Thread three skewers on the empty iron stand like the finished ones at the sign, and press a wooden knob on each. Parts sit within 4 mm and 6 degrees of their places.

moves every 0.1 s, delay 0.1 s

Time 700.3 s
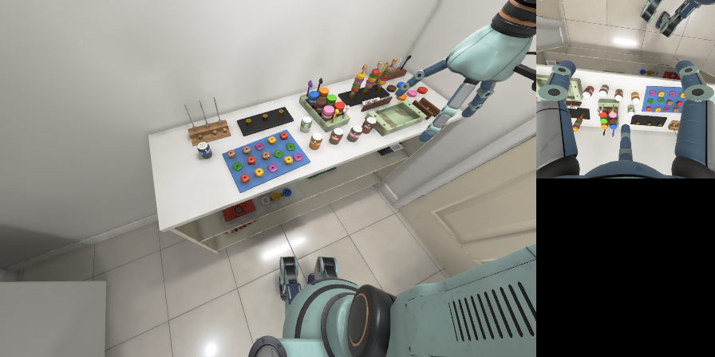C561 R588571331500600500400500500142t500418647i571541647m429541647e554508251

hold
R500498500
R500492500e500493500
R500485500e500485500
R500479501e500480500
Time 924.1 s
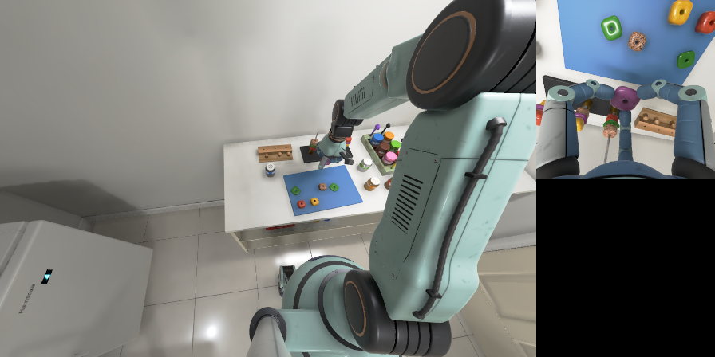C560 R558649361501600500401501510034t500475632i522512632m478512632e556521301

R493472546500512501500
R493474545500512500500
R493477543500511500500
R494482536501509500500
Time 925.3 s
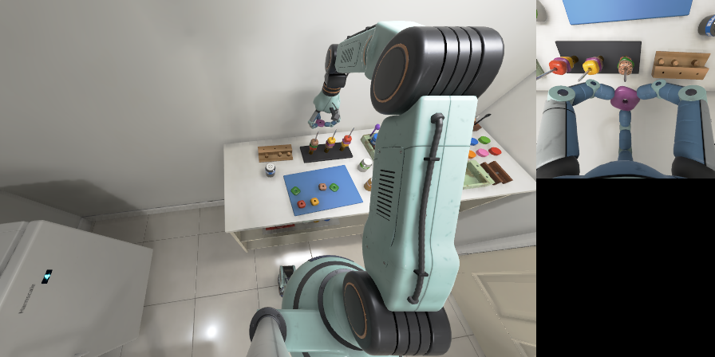C560 R553631392500600500407500538034t500475632i522512632m478512632e553533313

hold
R501508497
R502516494
R501518495
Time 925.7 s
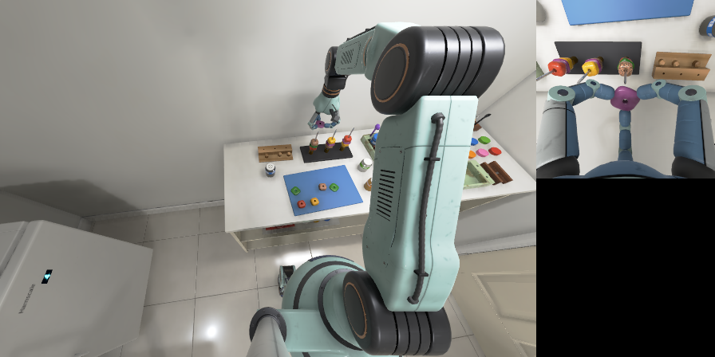C560 R554633392500600501407500538034t500475632i522512632m478512632e553532313

R500515497
R500512499
R500511500
R500511500
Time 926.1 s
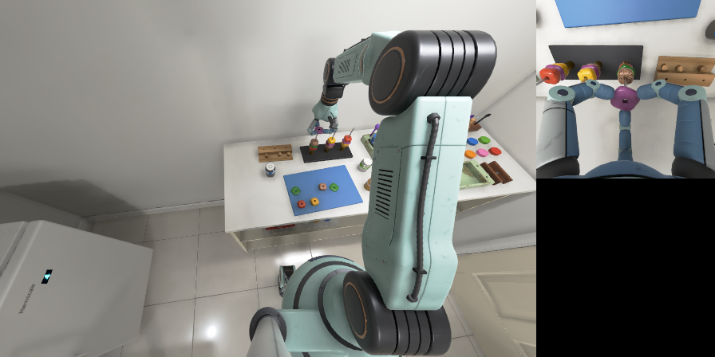C560 R554640390500600501407500538034t500475632i522512632m478512632e553534314

R500511500
R500511500
R500513500
R500517500
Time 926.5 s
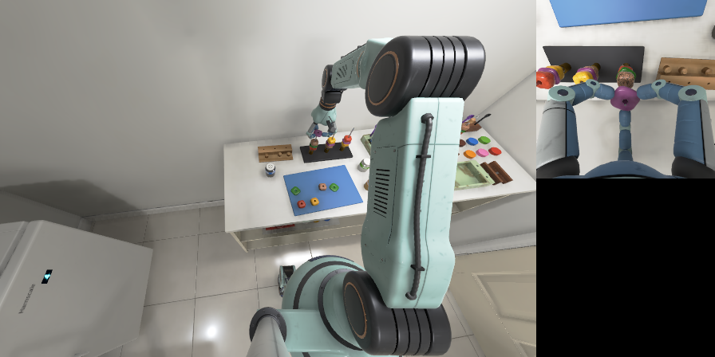C560 R554645390500600501407500538034t500475632i522512632m478512632e553536315

R500520500
R499519500
R499515500
R500510500
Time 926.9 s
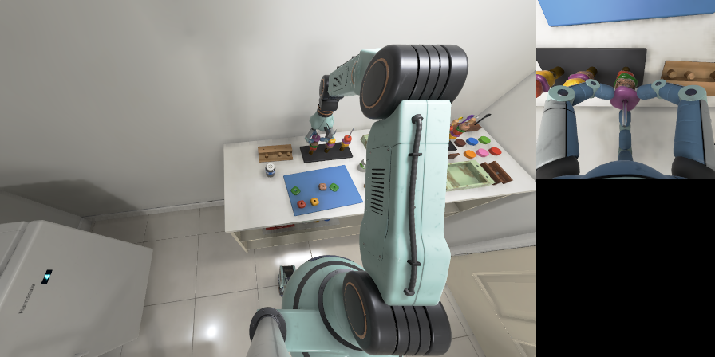C560 R554653390500600500407500538034t500475632i522512632m478512632e553540318

R500505500
R500503499
R500501500
hold
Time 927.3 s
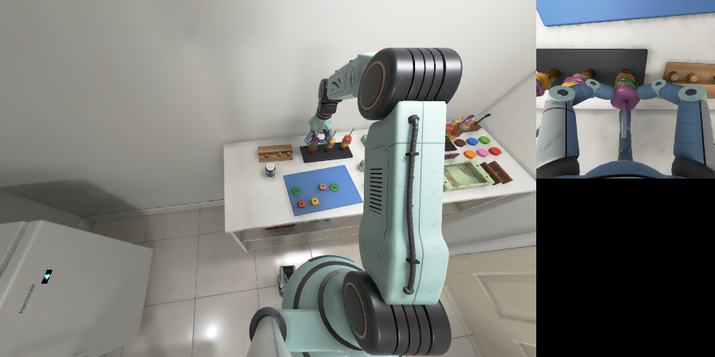C560 R554655390500600500407500538034t500475632i522512632m478512632e553541319

hold
Rt500501500i497498499m503498498
Ri499499500m501499500
Rt500499500i501501500m499501500
Rt500497500i503502500m497502500
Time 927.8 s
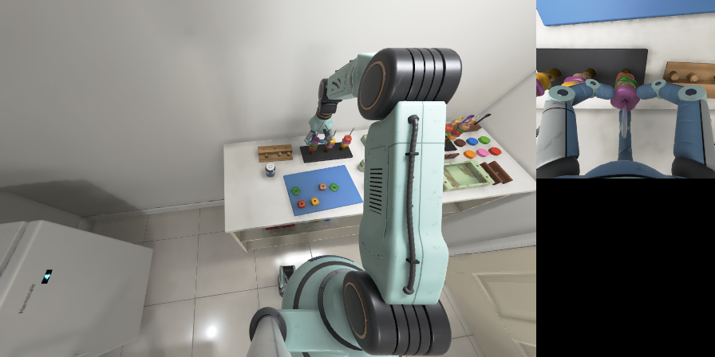C560 R554655390500600501407500538035t500475633i523512632m478512632e553541319

Rt500495500i504503500m496503500
hold
Rt500497500m497502500
hold
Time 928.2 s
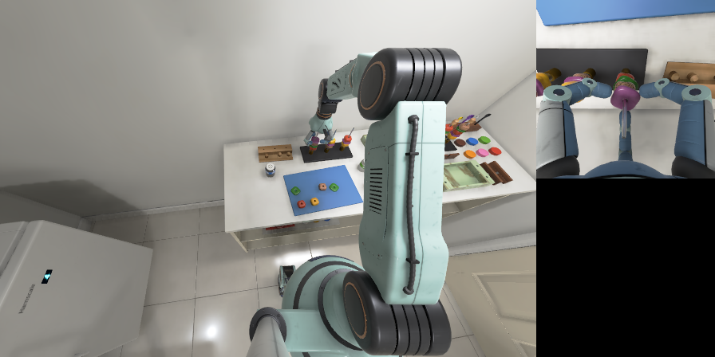C560 R554655390500600501407500538043t500470633i526515632m474514633e553541319

hold
hold
R500498500
R500491499
R500482499
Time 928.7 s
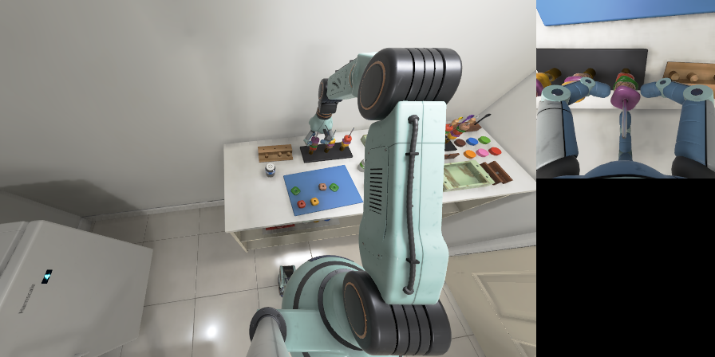C560 R554654390500600501407500538046t500469633i527515632m473515632e553541319

R499472498
R498466494
R493466484
R489473475
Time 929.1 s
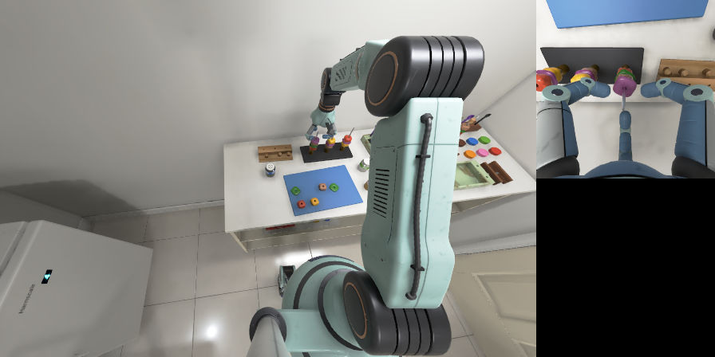C560 R553644389500600501407500538046t500469633i527515632m473515632e553535314

R485494466
R483515461
R483526461
R483529462
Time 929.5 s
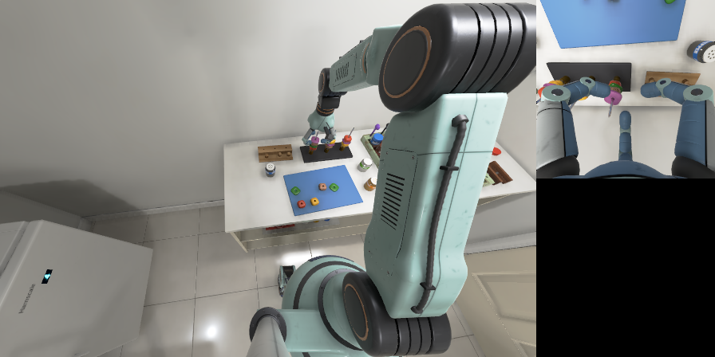C560 R547640376500600501407500538046t500469633i527515632m472515632e550525306

R483530462499500501500
R483530461
R484530461
R484530462
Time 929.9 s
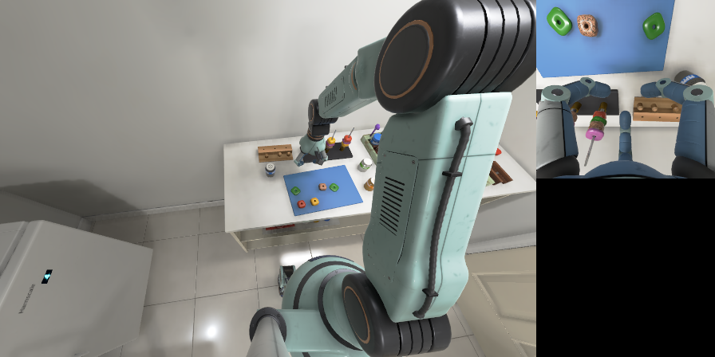C560 R540653359500600500408500538046t500469633i527515632m472515632e547523303

R485528465
R486524469
R489520474
R491515480
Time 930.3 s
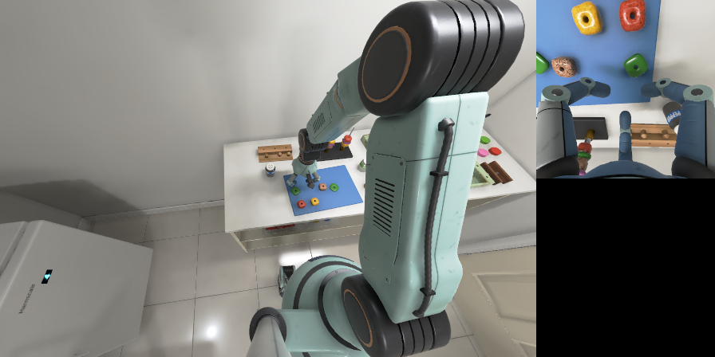C560 R533665344500600500408500538046t500469633i527515632m472515632e542525304

R494510487
R497506493
hold
R500500499
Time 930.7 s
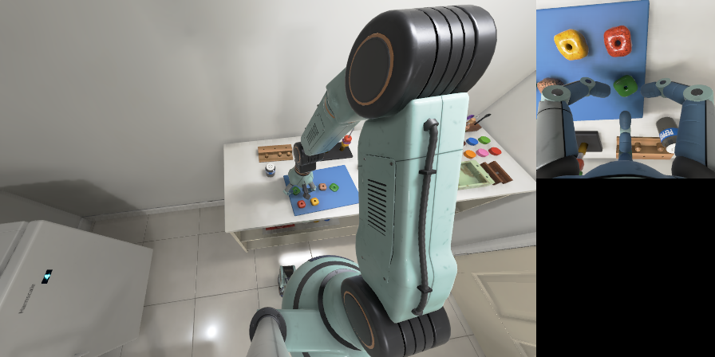C560 R531670337500600500407500538046t500469633i527515632m472515632e540526305

hold
hold
hold
R500506501
R500513501
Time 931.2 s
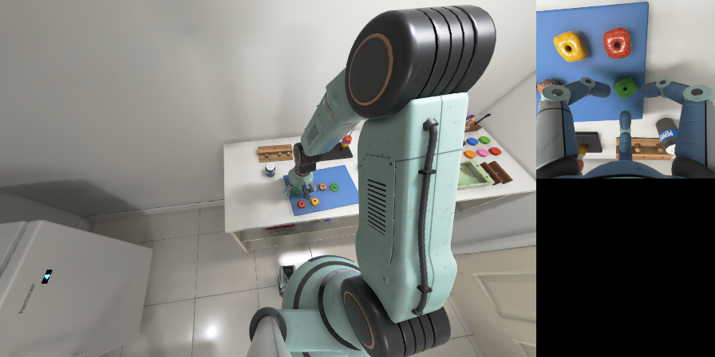C560 R531670337500600500407500538046t500469633i527515632m472515632e540526305

R499518501
R499519501
R500515500
R501508500
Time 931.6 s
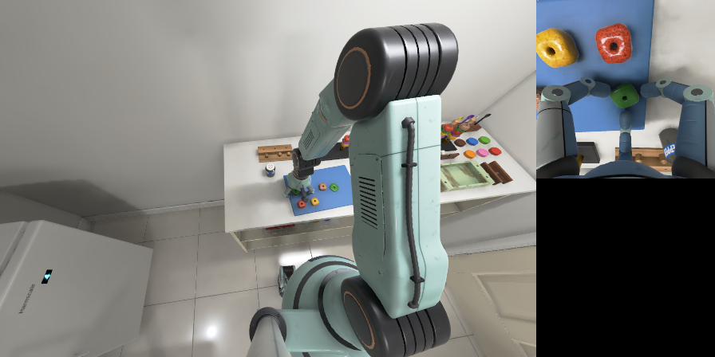C560 R530677337500600500407500538046t500469633i527515632m472515632e539531310

hold
R500502500
Rm500500501
Rt500499501i501501501
hold
Rm500501501
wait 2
Rt500503501i496498501m504498501
hold
Rt500503500m504498500
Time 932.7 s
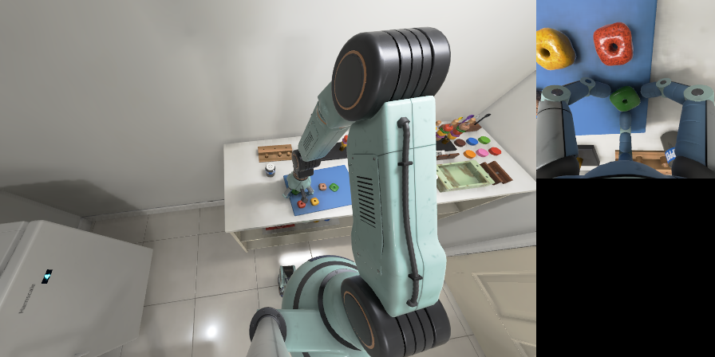C560 R530678338500600500408500538046t500469632i527515632m473515632e538533311

Rt500506500i496498500m505498500
R500502500i496498500m505498500
Rt500505500i496498500m504498500
Rt500499500i496498500m499500500
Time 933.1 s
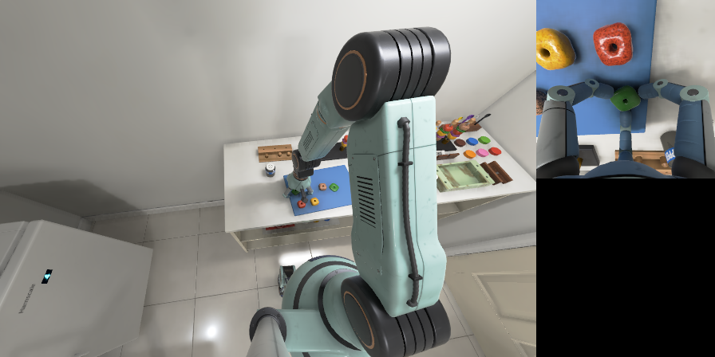C560 R530678338500600500408500538037t500474633i523513632m477514633e538533311

Rt500499499i499499499m501498499
Rt500501499i496498498m504497498
Rt500503499i496498498m505497498
R501499500
R500494500
R501487502
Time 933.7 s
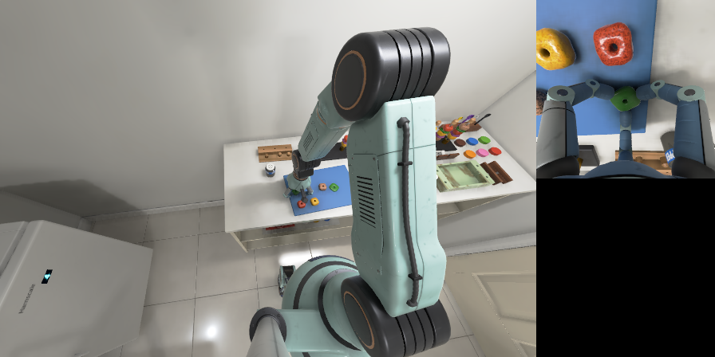C560 R531678338500600500408500538034t500475632i521512632m478513632e538533311

R504481505
R510476512
R516472521
R521470528
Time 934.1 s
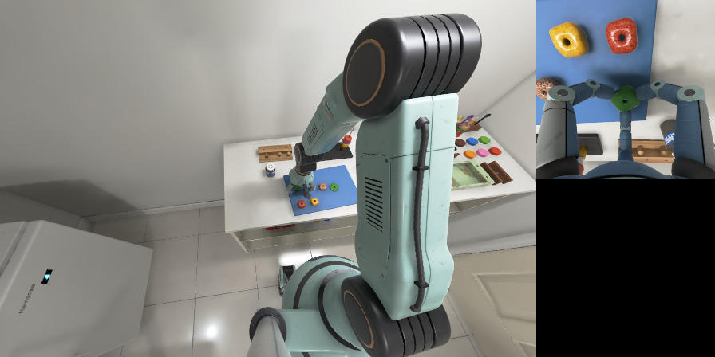C560 R533671340500600500408500538034t500475632i521512632m478513632e541528307

R523470532
R524470533
R525470534
R525470534500501499500
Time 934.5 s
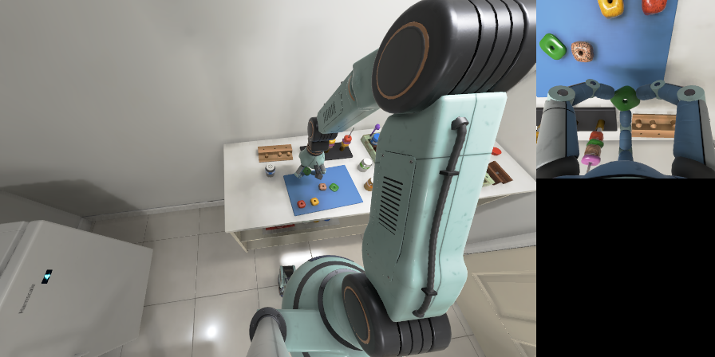C560 R542658353499600500407499538034t500475632i521512632m478513632e548523304

R525471534
R525472534
R526474535
R527477536
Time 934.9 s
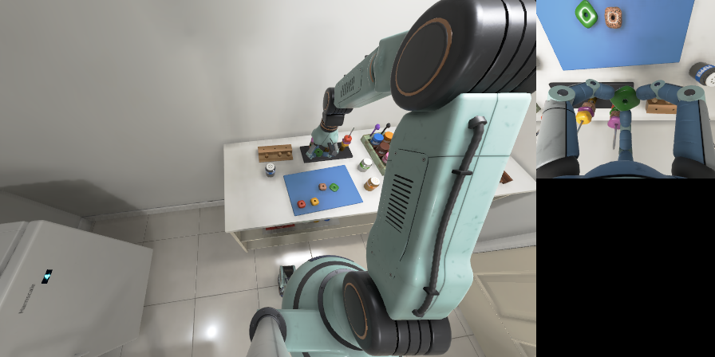C560 R553645368500600500408500539034t500475632i521512632m478513632e553523304

R527479537
R527482537
R525485534
R522489529
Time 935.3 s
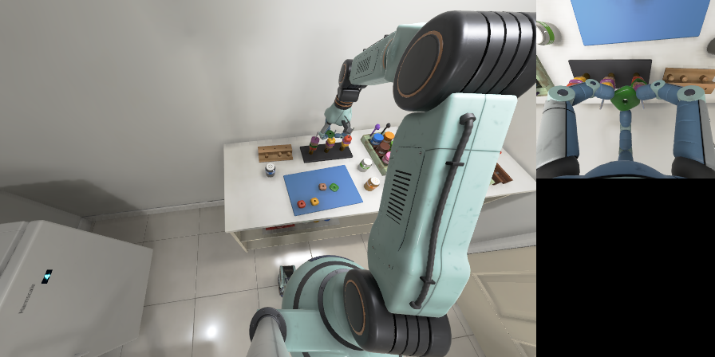C560 R565635384500600500408500539034t500475632i521512632m478513632e558529309

R518492524
R512495516
R507496510i497497499m504497499
R503498505
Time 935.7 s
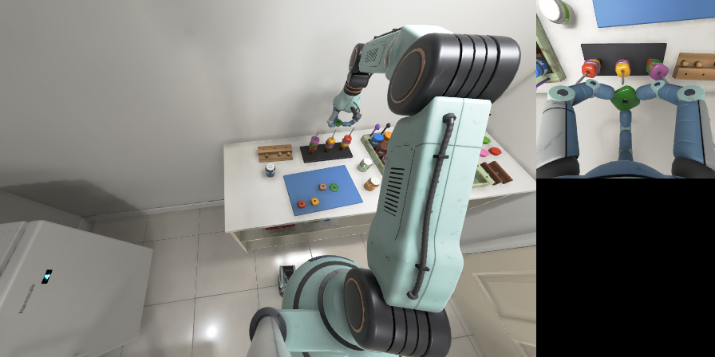C560 R573632394500600499408500539034t500475632i521512632m478513632e562536314

hold
hold
Rt500502499i498499499m502498499
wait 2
R500508496m502498498
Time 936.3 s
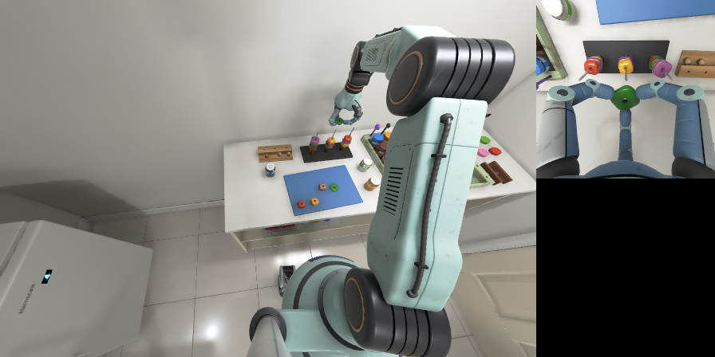C560 R573631396500600500408500539034t500474633i522511632m478512633e562536315

R500516492
R500518494
R500515497
R500513499
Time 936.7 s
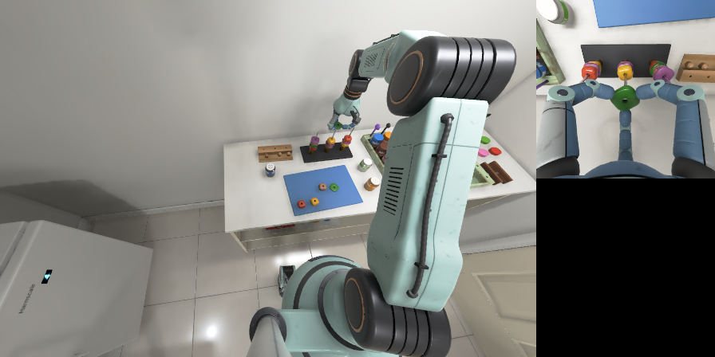C560 R573636393500600500408500539034t500474633i522512632m478512632e563536315

R500511500
R500510500
R500510500
R500511500
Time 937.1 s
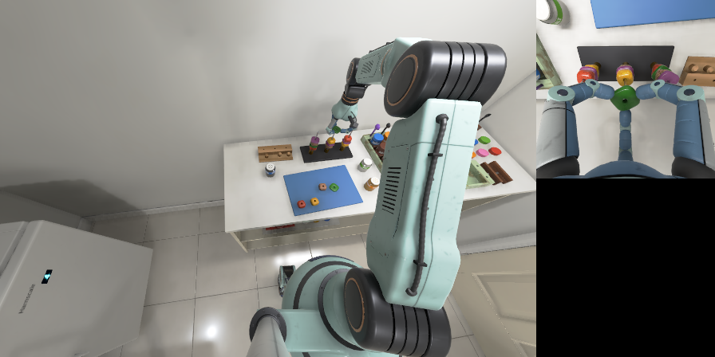C560 R573642393500600500408500539034t500474633i522512632m478512632e563538316

R500513500
R500517501
R500521501
R500519500
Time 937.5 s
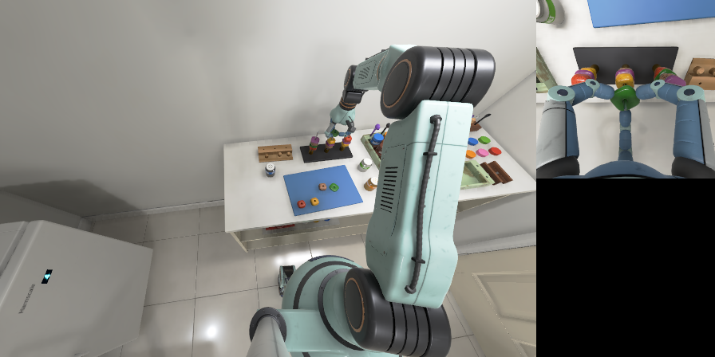C560 R573647393500600500408500539034t500474633i522512632m478512632e563541318

R500515500
R500509500
R500506500
hold
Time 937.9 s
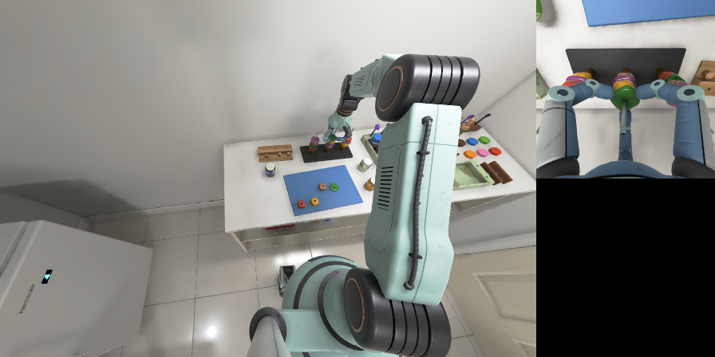C560 R573654393500600500408500539034t500474633i522512632m478512632e563544320

hold
hold
Rt500501499i499499499m501499499
Rt500500499i499500500m501500500
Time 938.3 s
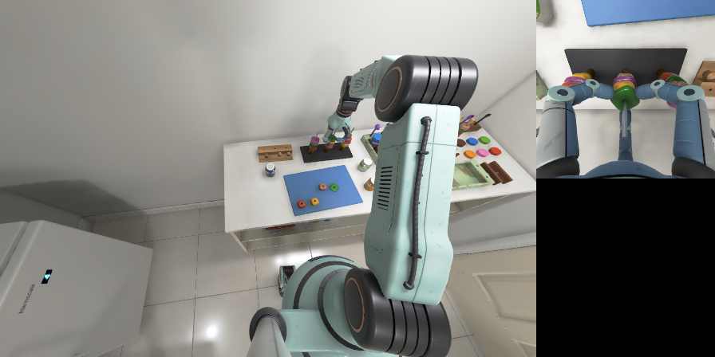C560 R573655393500600500408500539034t500474633i522512632m478512632e563545321

Rt500498500i502501500m498501500
Rt500496500i504502500m496502500
Rt500494500i506504500m495503500
Rt500496500
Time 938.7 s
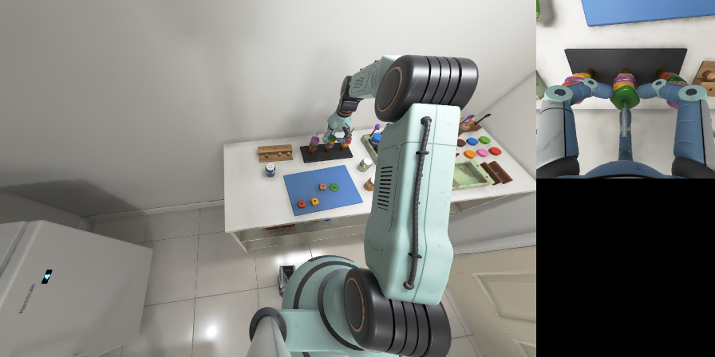C560 R573655393500600500408500539040t500471632i524513632m475514632e563545321

hold
Ri501501500
hold
hold
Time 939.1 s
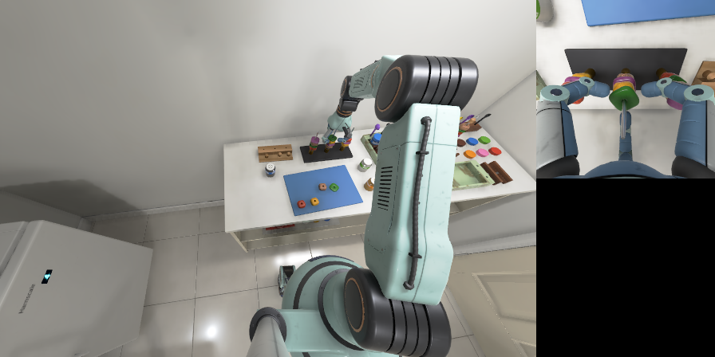C560 R573655393500600500408500539048t500468632i528516633m472516632e563545321

R500495500
R500487500
R500478498
R500470495
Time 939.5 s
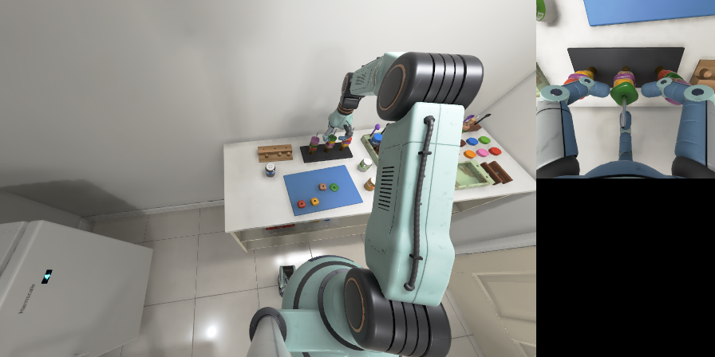C560 R573651393500600500408500539048t500468632i528516633m472516632e563543320

R500463491
R501460484499499500500
R501474475
R501498464500499500500
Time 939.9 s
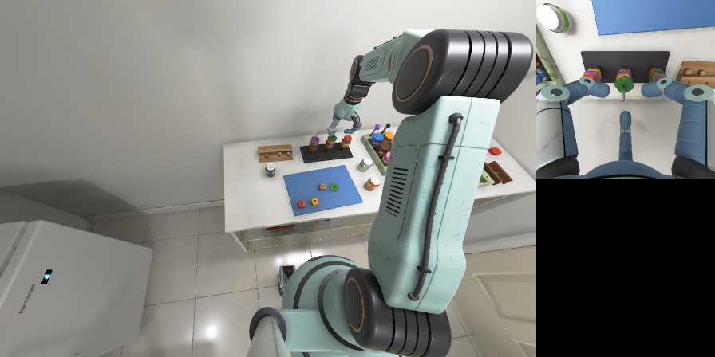C560 R574636388500600500407500538048t500468632i528516633m472516632e563534313

R501518459500498500500
R501527459
R501531461499499500500
R501533462499499500500
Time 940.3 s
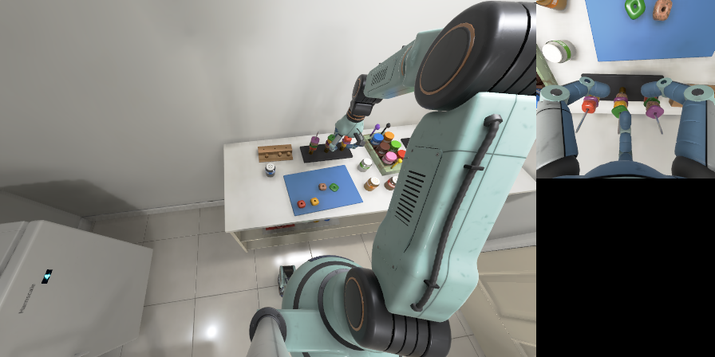C560 R574643371500600500407500536048t500468632i528516633m472516632e562525305

R501533464
R500534463500499500500
R500533465
R501530468499499500500
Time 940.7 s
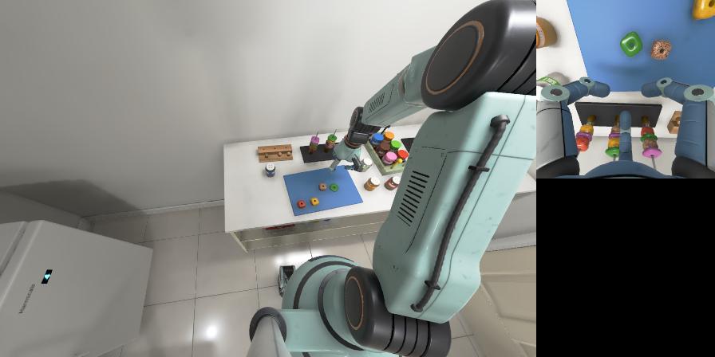C560 R574658355500600500406500535048t500468632i528516633m472516632e564525304

R501525473499499500500
R501520478500499500500
R500514484
R500508491
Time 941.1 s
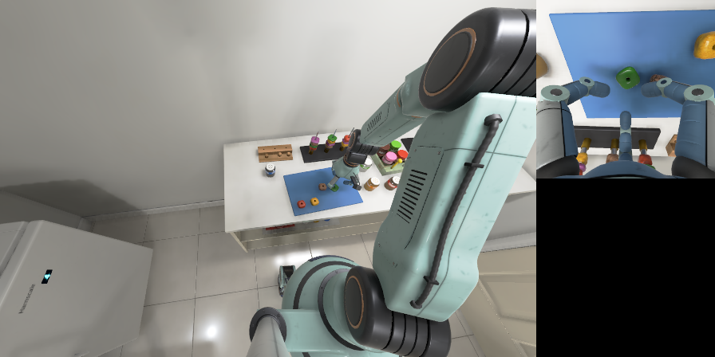C560 R575668344500600500406500533048t500468632i528516633m472516632e565527306

R500504496
R500502499
hold
hold
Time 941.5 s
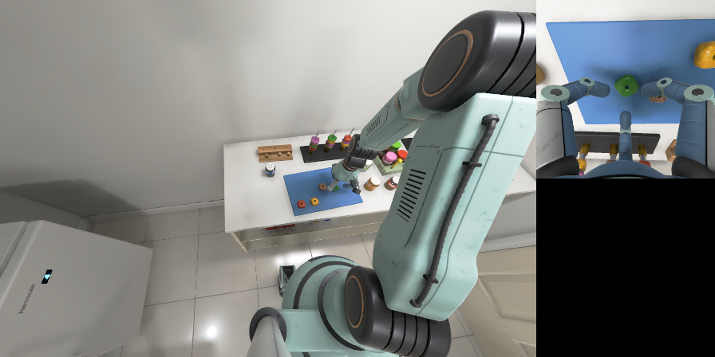C560 R575670342500600500406500533048t500468632i528516633m472516632e566528307

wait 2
R499505499
R499512498
R499518499500499500500
R500519500
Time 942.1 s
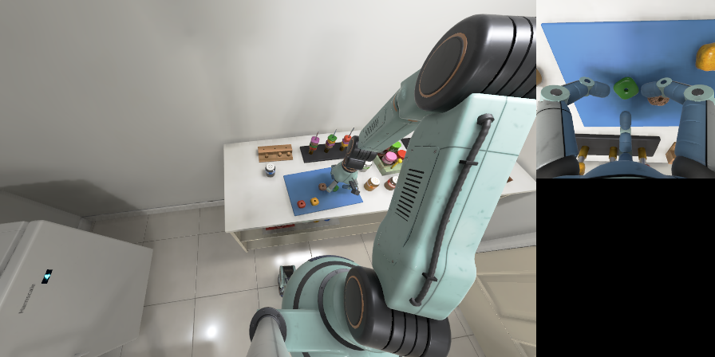C560 R574672342500600500406500533048t500468632i528516633m472516632e566529308

R500515500
R500508500
R500503500
hold
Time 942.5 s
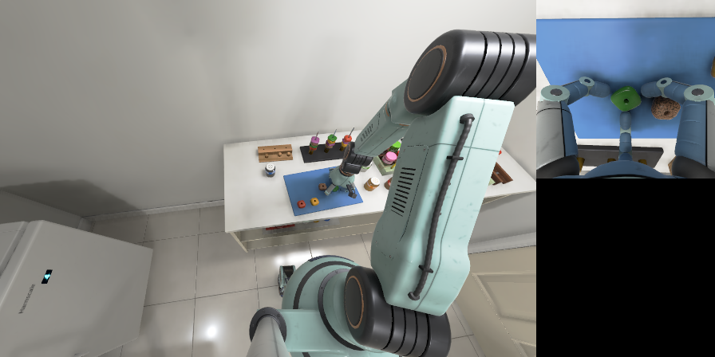C560 R574678342500600500405500533048t500468632i528516632m472516632e567534312

hold
hold
Ri499500501m501500501
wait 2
Rt500504500i496498500m504498500
Rm505498500
Ri496498500m505498500
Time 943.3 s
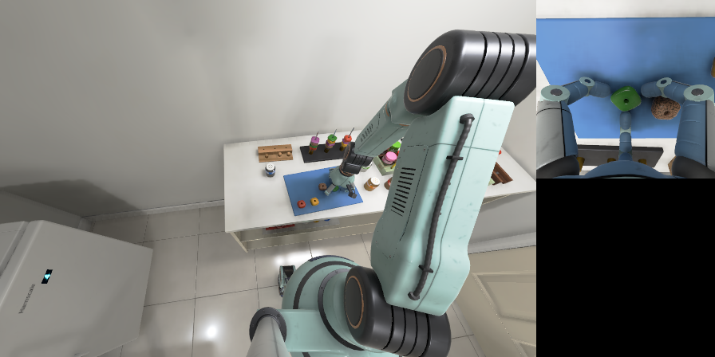C560 R574678342500600500405500533046t500469632i527515633m473516633e567534312

Rt500506500i496498500m504497500
R500501499i496498500m504497500
Rt500505500i496498500m504497500
Rt500499499i499499499m501499499
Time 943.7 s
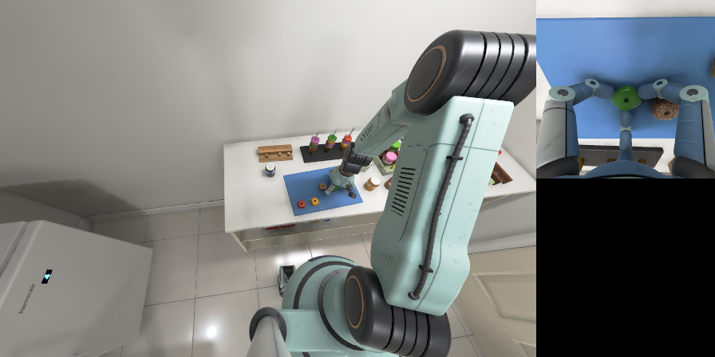C560 R574678342500600500405500533036t500475633i523513632m477513633e567534312

Rt500501499i496498498m504497498
R500499499t500502498i496497497m505497497
R500494500i496497498
R501488502
R502481507t500503499i496498499
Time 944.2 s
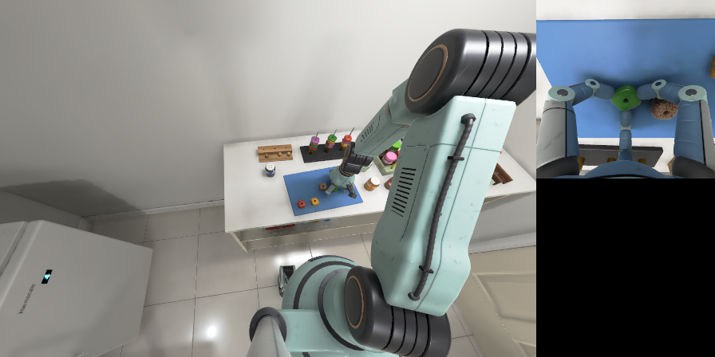C560 R574677341500600500405500533034t500475632i522512632m478512632e567533311

R505476515500501500500t500502499i498499499m502499499
R508473525
R511472533500501500500i498499499
R513471538500501500500
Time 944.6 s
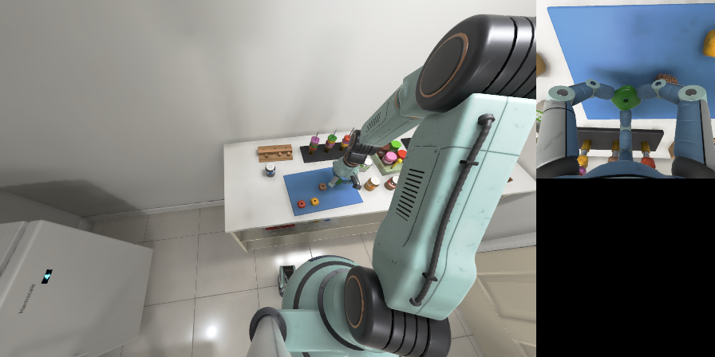C560 R576668348500600500406500533035t500475632i523513632m478513632e566528308

R514471539500502500500
R514471539
R513471539500501500500
R513472540500501500500
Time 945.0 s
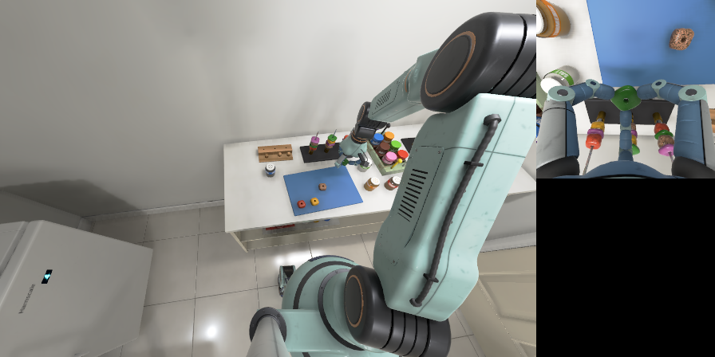C560 R582655364500600500406500535035t500475632i523513632m478513632e567528307

R513472540
R513472539501501500500
R513473537501502500500
R512475535
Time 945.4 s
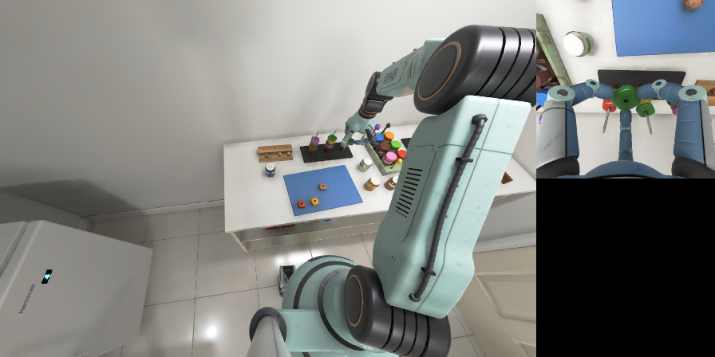C560 R588643382500600500407500537035t500475632i523513632m478513632e569533311

R510479530i497498499m503498499
R508483524i497499499m502498499
R506488516500501500500
R503493509
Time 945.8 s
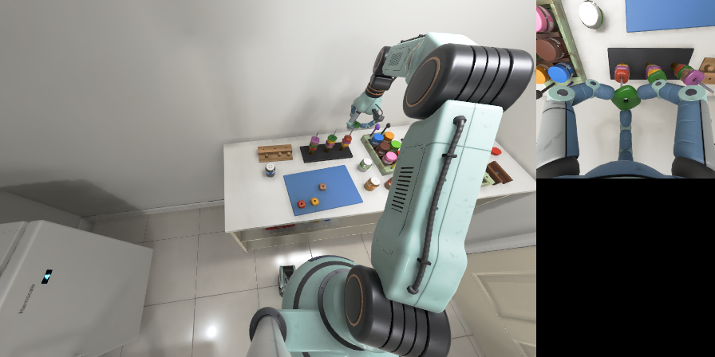C560 R592633395500600500407500538035t500475632i522513632m478513632e571540316

R501497505i498498499
hold
hold
hold
